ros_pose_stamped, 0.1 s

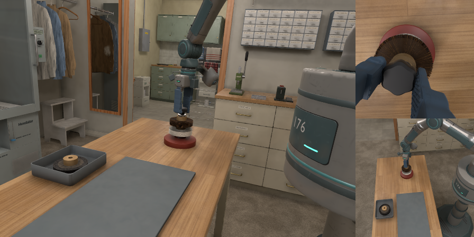R 367 -532 965, 0 0 -100, -68 -73 0, 40. Base. Camera 486 474 1202, -9 -96 -26, -100 7 7
pose: {position: {x: 0.3670, y: -0.5323, z: 0.9647}, orientation: {x: 0.930, y: -0.367, z: -0.001, w: 0.001}}
gripper: {position: 0.0402}
base: {forward: 0.0000, left: 0.0000, turn_left: 0.000}

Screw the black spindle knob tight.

pose: {position: {x: 0.3677, y: -0.5321, z: 0.9650}, orientation: {x: 0.930, y: -0.367, z: -0.003, w: 0.001}}
gripper: {position: 0.0513}
